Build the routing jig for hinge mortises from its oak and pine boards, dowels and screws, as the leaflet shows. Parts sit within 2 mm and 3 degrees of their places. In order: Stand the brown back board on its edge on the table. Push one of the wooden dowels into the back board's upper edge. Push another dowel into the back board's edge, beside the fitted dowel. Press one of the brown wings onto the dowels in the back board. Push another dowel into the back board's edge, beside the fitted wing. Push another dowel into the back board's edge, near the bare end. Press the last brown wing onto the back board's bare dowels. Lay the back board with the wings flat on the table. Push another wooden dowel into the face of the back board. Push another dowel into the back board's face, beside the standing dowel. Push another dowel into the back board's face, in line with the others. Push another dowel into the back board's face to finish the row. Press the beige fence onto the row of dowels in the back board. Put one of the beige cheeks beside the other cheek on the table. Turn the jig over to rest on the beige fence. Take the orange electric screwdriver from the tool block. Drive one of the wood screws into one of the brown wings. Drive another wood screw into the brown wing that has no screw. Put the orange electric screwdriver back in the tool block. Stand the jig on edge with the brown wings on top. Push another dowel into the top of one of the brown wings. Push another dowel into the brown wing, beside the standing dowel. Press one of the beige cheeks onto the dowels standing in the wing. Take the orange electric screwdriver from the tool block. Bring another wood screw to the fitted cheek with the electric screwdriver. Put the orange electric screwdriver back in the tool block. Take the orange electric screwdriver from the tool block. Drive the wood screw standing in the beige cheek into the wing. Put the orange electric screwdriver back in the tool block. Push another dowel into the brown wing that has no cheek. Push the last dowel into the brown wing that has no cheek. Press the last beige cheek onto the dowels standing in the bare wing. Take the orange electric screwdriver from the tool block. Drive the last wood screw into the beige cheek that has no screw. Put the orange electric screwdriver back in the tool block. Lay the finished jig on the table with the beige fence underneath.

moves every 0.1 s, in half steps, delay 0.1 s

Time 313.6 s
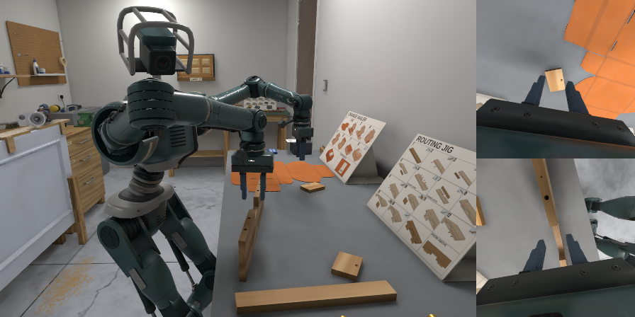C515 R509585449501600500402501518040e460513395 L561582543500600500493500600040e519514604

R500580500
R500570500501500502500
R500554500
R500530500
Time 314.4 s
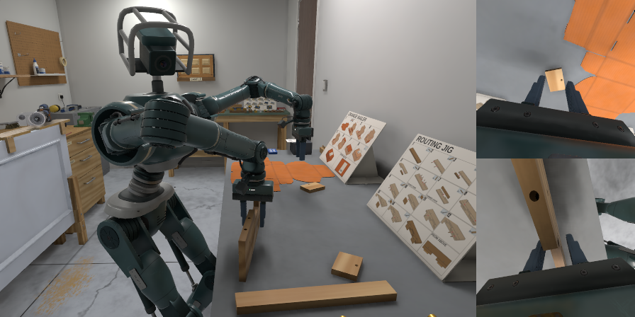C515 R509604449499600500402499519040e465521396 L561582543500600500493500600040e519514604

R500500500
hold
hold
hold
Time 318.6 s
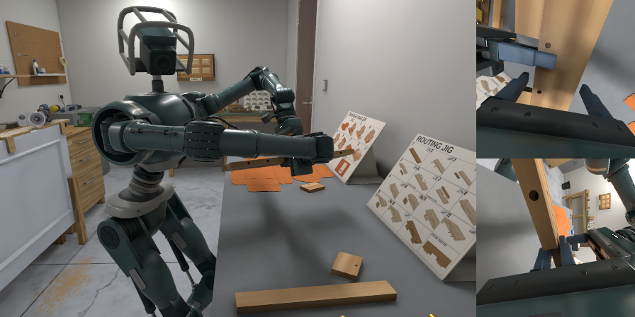C515 R535566484469538587488408536016e482533411 L544569489511592462470539587098e525504583

L498500501500500500460
L498500501500500500460
L500498500500500500460
L500498500500500500460
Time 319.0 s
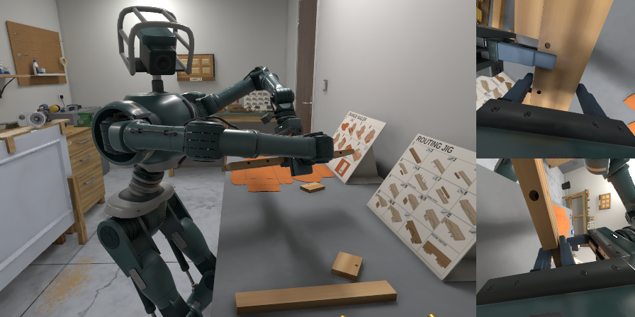C515 R535566484469538587488408536016e482533411 L544570489511592462470539587079e525504583

R502498499 L500500500500500500460
L500500500500500500490
L498500501500500500490
L498500501500500500490
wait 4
R500498500500500500522
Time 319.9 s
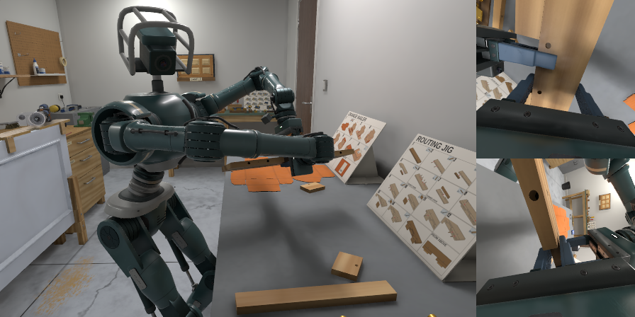C515 R535566484469538587488408536016e482533411 L544570489511592462469539587076e525504583

hold
hold
hold
hold
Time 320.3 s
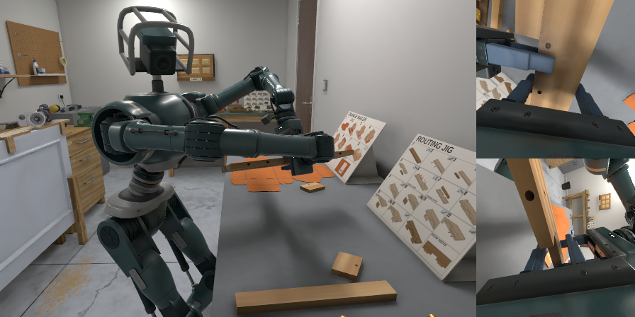C515 R535566484469538587488408536038e482533411 L544570489511592463470539587076e525504582

hold
R504496486
R512486464
R518476446497502500500
R520474437493502501500
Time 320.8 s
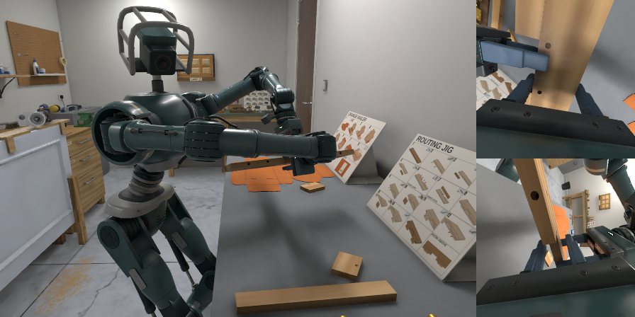C515 R536565482469538587488408536038e482533411 L544570489511592463470539587076e525504582

R514480429484502500503 L497508500503496503500
R504490417472504500500 L494530499506488508500
R487504406462508501500e470452473 L490558498512480511500
R468520399456510503500e454448460 L487578497517474514500
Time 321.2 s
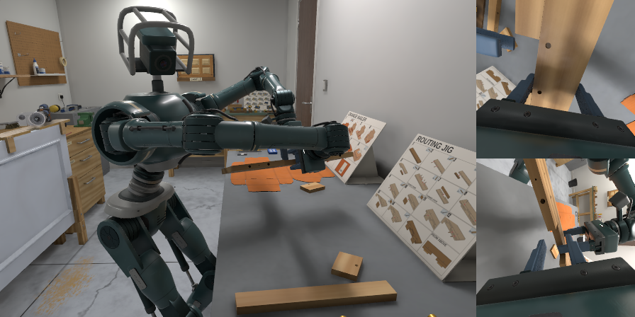C515 R539561466471548583488412547038e481529410 L544573489510593466465536587076e525504580

R456532399454512501500 L483590498521470516500
R451534397453514500500 L483596498521468516500
R450534399453514497500 L486596499521468513500
R450532399453514497500 L487596500523468512500
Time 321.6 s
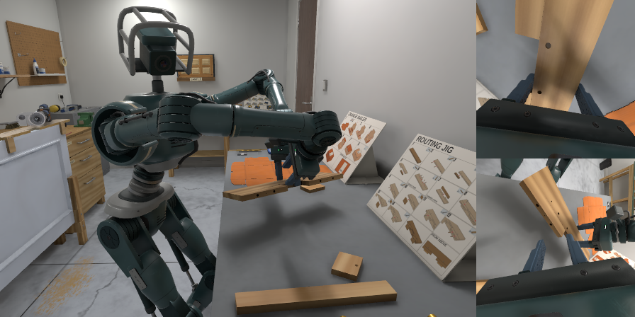C515 R531567444477572565495432573041e469519400 L541592489506598481444519580076e529508568

R451532397455514496500e434466467 L491586502520470509500
R451532397456516494500e434478467 L493570504516476507500
R451530397456518494500e429492465 L497554503509484505500
R451528397456518494500e429506465 L498544501504492502500
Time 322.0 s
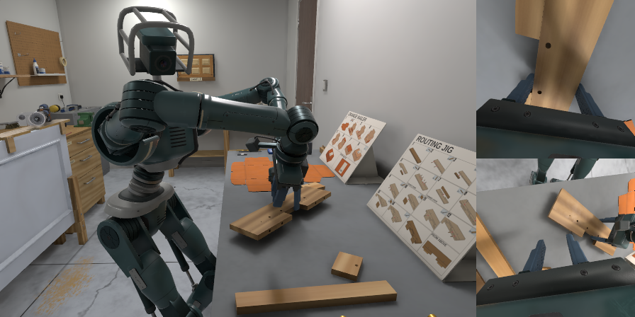C515 R522573425485589544501456590041e455513392 L539609489501600496428504569076e531516554

R454526400458518493500e432512468 L500530500
R458526408461516491500e435520471 L498514501
R466522422467514491500e444524476
R473518436474510493500
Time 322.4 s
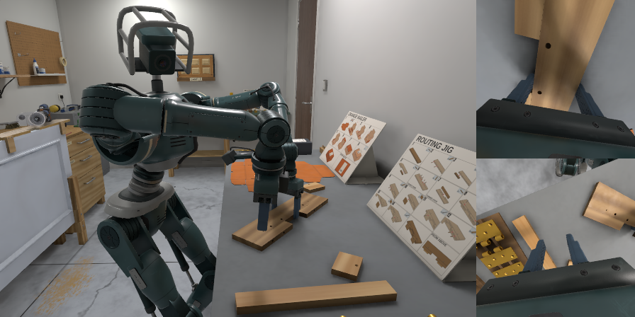C515 R512579404494599516512484598041e440515385 L539616489500600500424500565076e532520551

R481510458483508496500
hold
hold
hold
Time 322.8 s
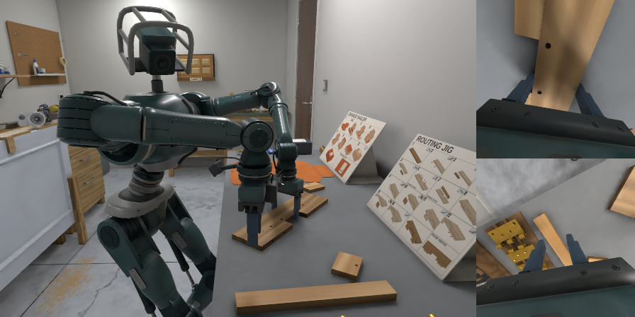C515 R507582393500600500519500598041e434518382 L539616489500600500424500565076e532520552

hold
R502502499
hold
hold
hold
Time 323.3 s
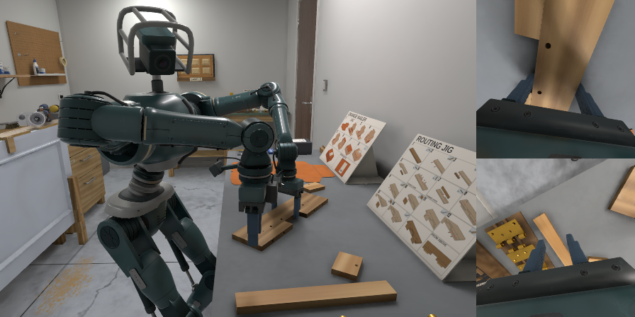C515 R507582393500600500519500598041e434518383 L539616489500600500424500565076e532520552

L500510500500500500522
hold
hold
L497506503
hold
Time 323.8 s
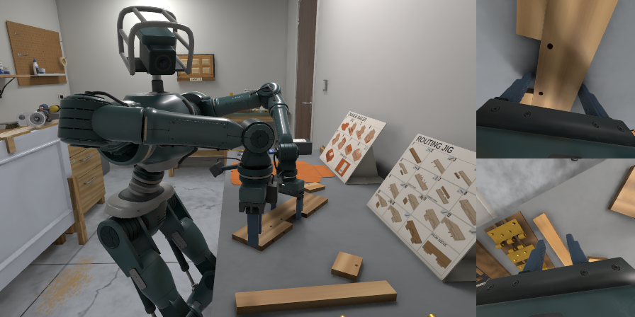C515 R508582393500600501519500598041e434518383 L539617488500600500424500565093e532520551

hold
L495494504
L495474504
L498446501
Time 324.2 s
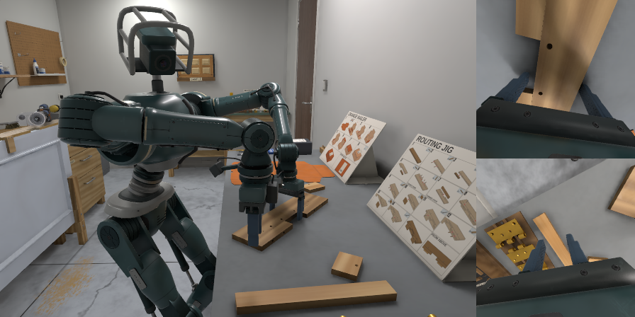C515 R508582393500600501519500598041e434518383 L538617489499600500424499565098e532520551

L498430501
L500426500e487454519
L500428500
L500438500
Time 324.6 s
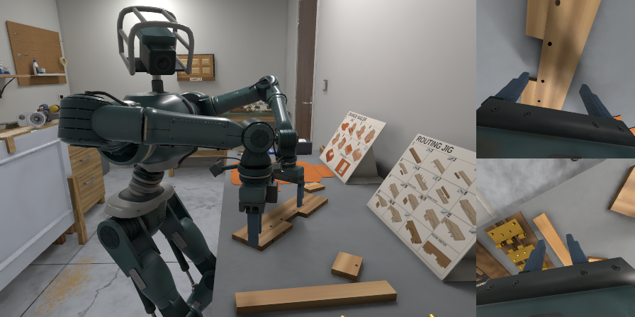C515 R508582393500600501519500598041e434518383 L538603489500600499424500565098e530512555

L500450500
L500468500
L500486500
hold
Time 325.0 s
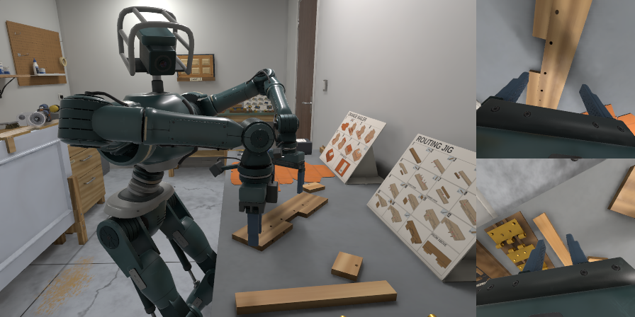C515 R508582393500600501519500598041e434518383 L538593489500600500424500565098e528507557

hold
hold
B496502498
B486506494
B472513489
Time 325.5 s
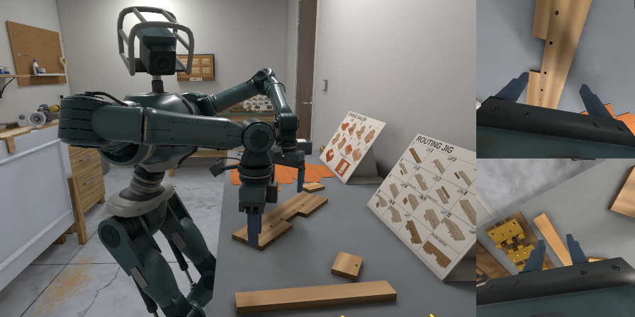C515 R507582393500600501519500598041e433518383 L538592489500600500424500565098e528507557

B460520484
B451524480
R500498503 B449525479
B452523480
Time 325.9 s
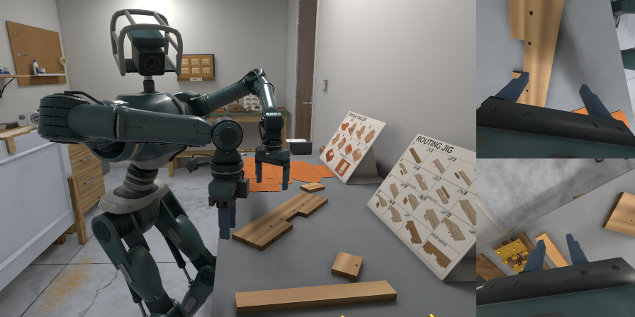C515 R490582402500600501523500597041e416518395 L525592496500600500427500568098e518507565

B460520483
B472513489
B486506495
B497502498
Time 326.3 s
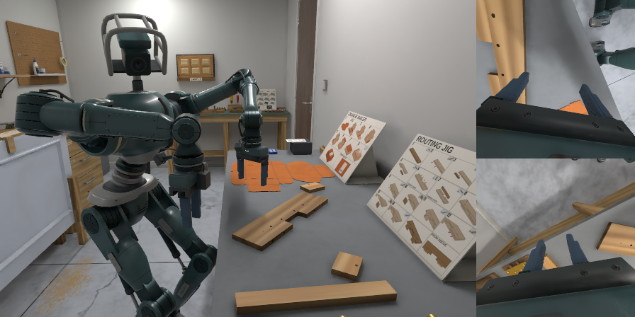C515 R471582413500600500528500596041e397518409 L510592506500600500430500572098e507507574

B500502499
B498504498
B495506496
B493509494
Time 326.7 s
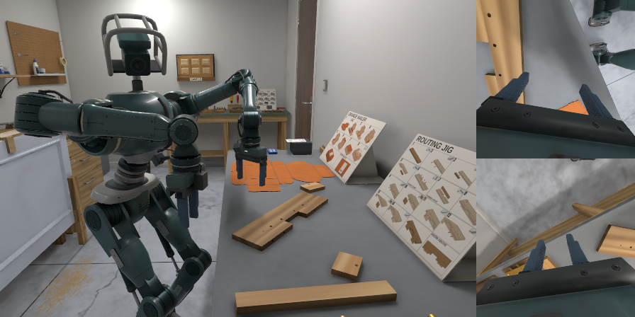C515 R470582414500600501529499596041e395518411 L510592506500600500431500572098e506507575

B491511493
B490513493
B488514492
B487516490
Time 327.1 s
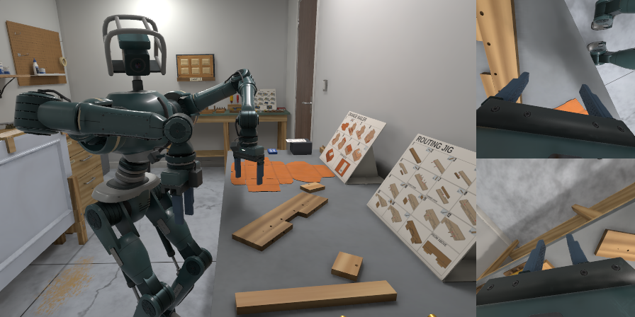C515 R467582417500600501530500595041e392518416 L508592509500600500432500573098e506507579

B486519489
B485520488
B483522487
B481524486
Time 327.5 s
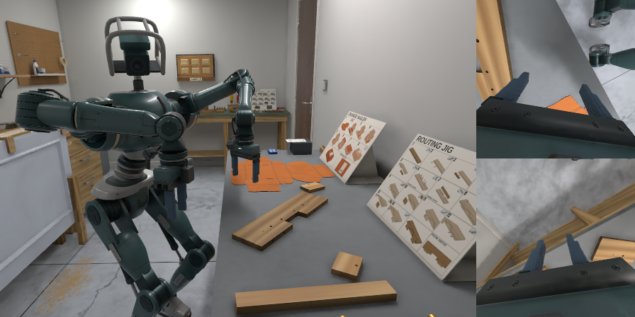C515 R460582425500600501533500594041e386518426 L505592516500600500434500575098e505507585

B480526485
B479527484
B479528483
B477530482
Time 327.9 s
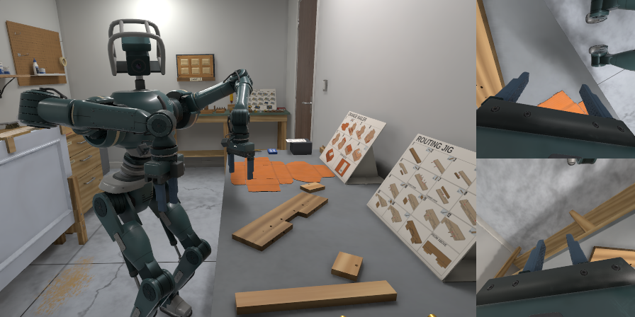C515 R453582434500600501537500593041e378518440 L501592523500600500437500578098e504507593

B476532481
B475533480
B474534480
B473535479
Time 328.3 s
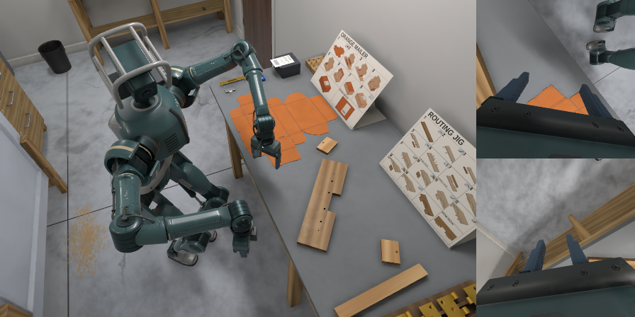C549 R484759380500600501511500599041e410695365 L507769478500600500419500558098e490683546

B472537478
B472538478
B471539477
B470540477
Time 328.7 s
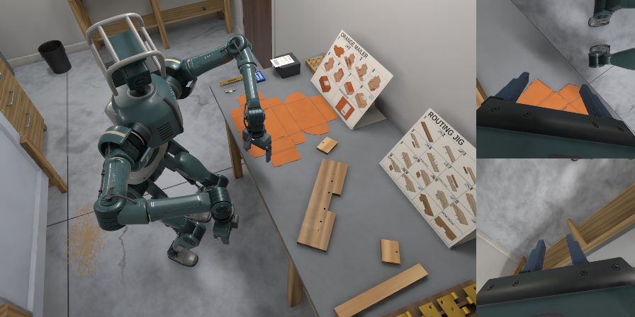C549 R468759393500600501518499598041e395695382 L497769490500600500423500564098e486683558

B470540476
B469541476
B469541475
B468542475
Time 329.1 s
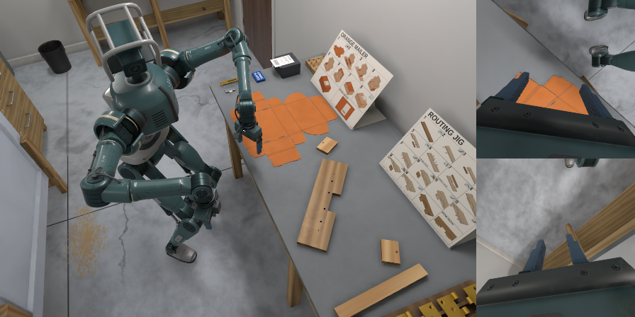C549 R453759408500600501524499597041e379695402 L489769503500600500428500569098e483683571

B468542475
B468543475
B468543475
B468543475
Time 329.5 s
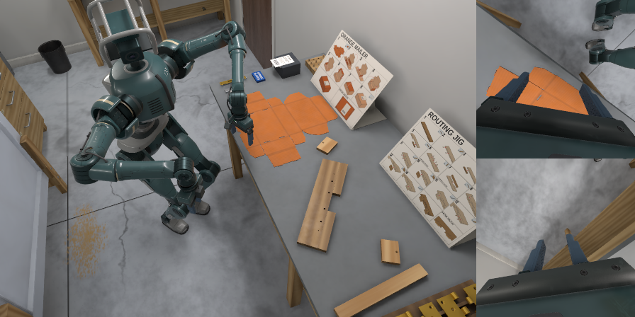C549 R438759425500600501531499595041e364695424 L481769516500600500433500574098e480683585

B468543474
B468543474
B468543475
B468542476
